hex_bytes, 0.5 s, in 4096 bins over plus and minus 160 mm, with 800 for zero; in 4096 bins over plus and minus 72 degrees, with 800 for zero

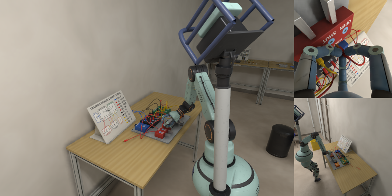R 122 754 1237, -78 60 -18, -58 -80 -14, 9, tips 0 -11 131, 12 5 132, -12 5 132. Base. Camera 1661, 0 39 92, 100 0 0

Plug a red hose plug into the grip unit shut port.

7ED7B6815841803804FFF800800800800800800800800800800800800
